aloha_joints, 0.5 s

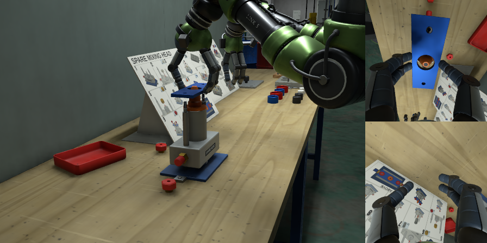R joints -11 16 99 -24 -83 -144, 601 -168 175, -1 0 -100, -87 49 1, 51, tips 0 -35 145, 12 33 147, -12 33 147. L joints -12 0 125 -18 -89 -156, 483 174 209, 0 0 -100, 95 31 0, 51, tips 0 33 145, 12 -34 146, -12 -34 146. Torso joints 719. Base. Camera -89 862 365, 64 -72 -26, -75 -66 -3
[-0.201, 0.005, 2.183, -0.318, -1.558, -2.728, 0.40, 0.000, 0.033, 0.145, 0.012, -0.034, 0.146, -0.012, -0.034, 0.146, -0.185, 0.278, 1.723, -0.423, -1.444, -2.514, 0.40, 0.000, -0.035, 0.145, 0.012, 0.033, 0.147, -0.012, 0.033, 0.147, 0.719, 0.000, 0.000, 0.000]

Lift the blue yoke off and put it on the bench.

[-0.122, 0.178, 2.085, -0.299, -1.624, -2.778, 0.28, 0.000, 0.018, 0.142, 0.012, -0.020, 0.143, -0.012, -0.020, 0.144, -0.186, 0.278, 1.723, -0.424, -1.444, -2.514, 0.40, 0.000, -0.035, 0.146, 0.012, 0.034, 0.147, -0.012, 0.034, 0.147, 0.719, 0.000, 0.000, 0.000]
